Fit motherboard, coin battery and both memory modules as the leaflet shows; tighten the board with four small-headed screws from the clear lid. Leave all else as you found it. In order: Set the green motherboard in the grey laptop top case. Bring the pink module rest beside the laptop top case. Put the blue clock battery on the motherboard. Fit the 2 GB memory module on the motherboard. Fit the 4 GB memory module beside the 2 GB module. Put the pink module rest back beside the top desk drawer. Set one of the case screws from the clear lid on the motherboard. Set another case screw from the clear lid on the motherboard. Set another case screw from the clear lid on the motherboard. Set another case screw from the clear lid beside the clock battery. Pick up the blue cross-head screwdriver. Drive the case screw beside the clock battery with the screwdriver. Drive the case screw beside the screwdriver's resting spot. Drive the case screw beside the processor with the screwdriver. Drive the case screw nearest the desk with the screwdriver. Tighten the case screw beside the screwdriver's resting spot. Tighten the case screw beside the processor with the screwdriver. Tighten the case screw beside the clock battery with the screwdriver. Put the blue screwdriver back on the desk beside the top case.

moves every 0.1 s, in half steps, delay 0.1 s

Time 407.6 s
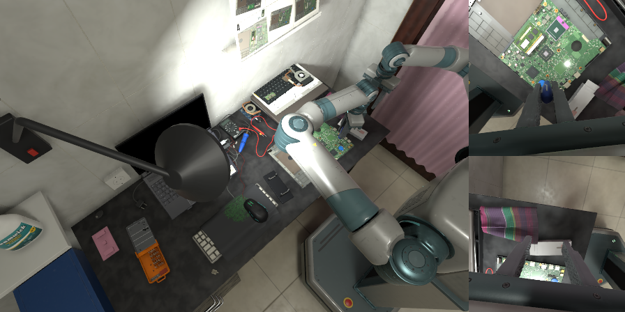C562 R640750444500600500563500423061e723699444 L607757408500600500502500600020e538676358

L500500498
hold
L500502498
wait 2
L500496498
L500492498
hold
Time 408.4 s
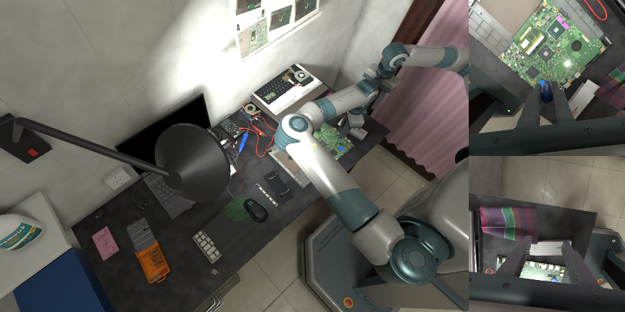C562 R640750444500600500563500423061e723699444 L607757408500600500502500600020e538676358

L500494498
L500498498
L500502498
hold
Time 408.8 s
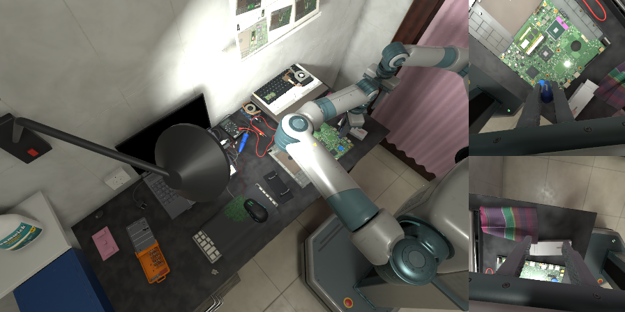C562 R640750444500600500563500423061e723699444 L607756408500600500502500600020e538676358

hold
hold
L499500496
L499502496
hold
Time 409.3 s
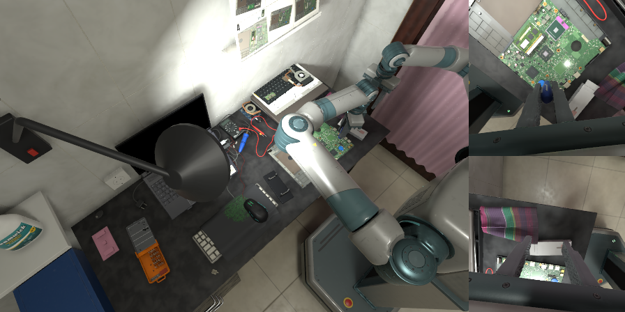C562 R640750444500600500563500423061e723699444 L607757408500600500502500600020e538676358

hold
hold
L500502498500502502500
L500504498500514502500
L500504498500528500500
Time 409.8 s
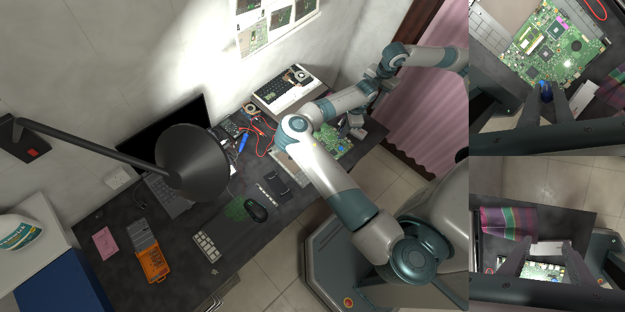C562 R640750444500600500563500423061e723699444 L607757408500600501502499600020e538677358

L500504498500538500500
L498504498500542500500e502500502
L500504498500544500500
L500504498500544500500
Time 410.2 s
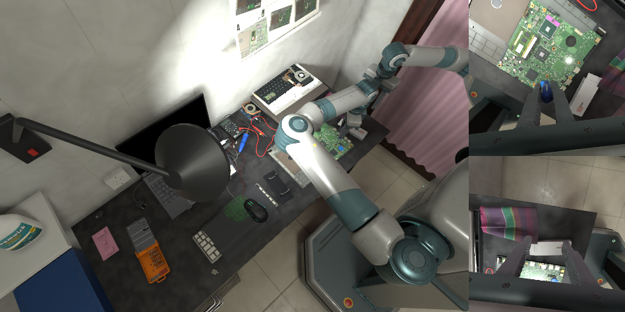C562 R640750443500600500563500423061e723699444 L607757408500600501522499598020e538677358

L500504498500544500500
L500504498500544500500
L500504498500544500500
L500504498500544500500
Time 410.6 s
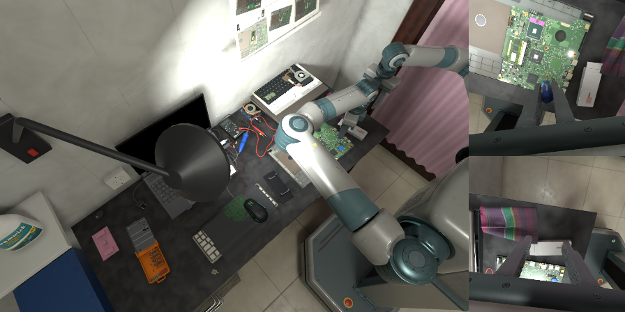C562 R640750443500600500563500423061e723699444 L607757408500600501547499588020e538677358

L500504498500544500500
L500504498500544500500
L500504498500544500500
L500504498500544500500
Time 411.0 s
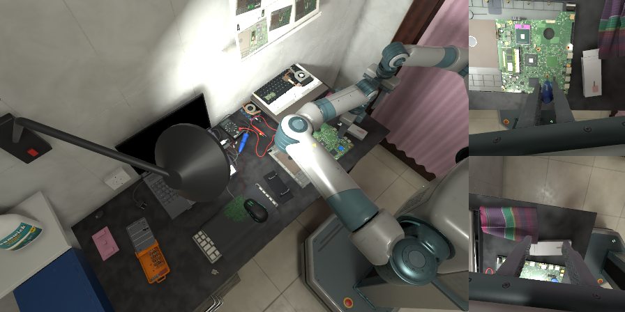C562 R640750443500600500563500423061e723699444 L607757408500600501569499572020e538678358

L500504498500544500500
L500504498500544500500e505504503
L500504498500544500500
L500504498500548500500
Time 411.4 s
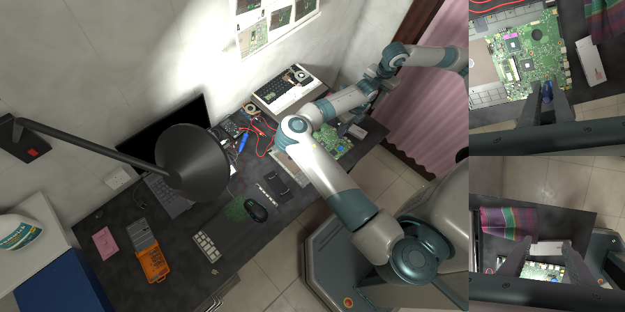C562 R640750443500600500563500423061e723699444 L607757409501600500586499551020e538678358

L500504498500562500500
L500504500500578500500
L502504500500590500500e505506503
L502504498500594500500
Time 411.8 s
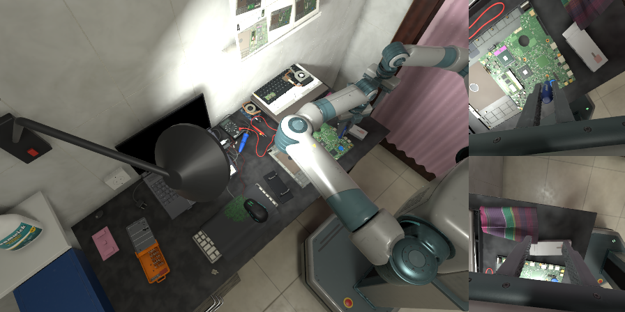C562 R640750443500600500563500423061e723699444 L607757409501600500599499516020e539679359

L502504498502596500500
L502504498502596500500
L502504498502596500500
Re498502502 L502504498500594500500e505502503
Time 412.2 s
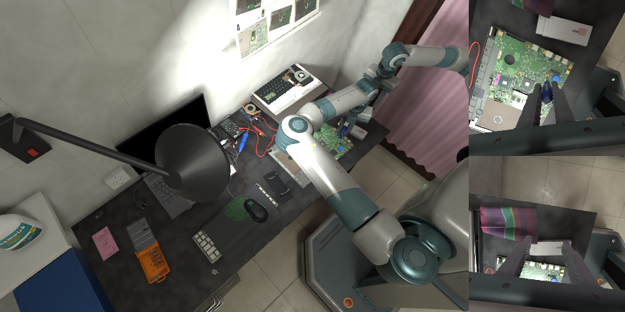C562 R640750443500600500563500423061e723698443 L608757409501600500591499459020e539679359

L502504498500594500500
L502504498500596500500
L501504496502596500500
L501504496502596500500
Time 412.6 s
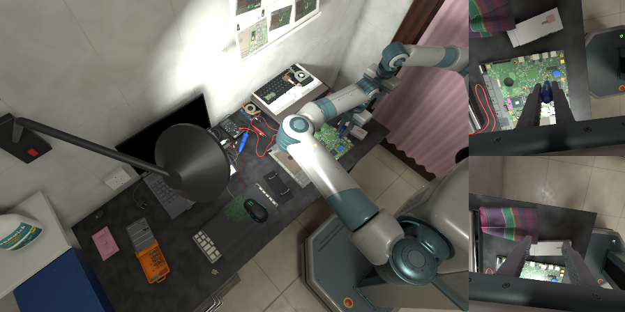C562 R640750444500600500563500423061e723698444 L608757409500600499553499415020e540679359

L501504496502594500500e500502500
L501504496500594500500
L499504496500596500500
L499504496500596498500
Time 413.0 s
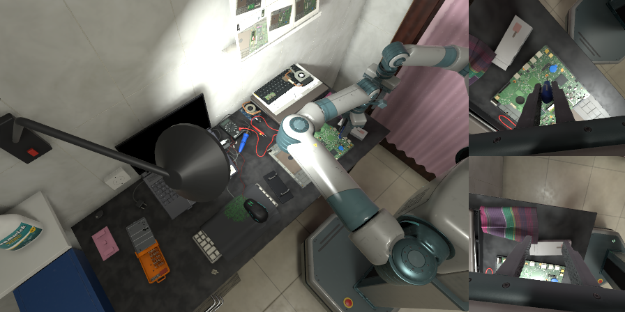C562 R640750443500600500563500423061e723698444 L608757408500600499497499400020e540679359

L499504496502596498500
L499504494502596498500
L499504494502596500500e500500500
L499504496500596500500
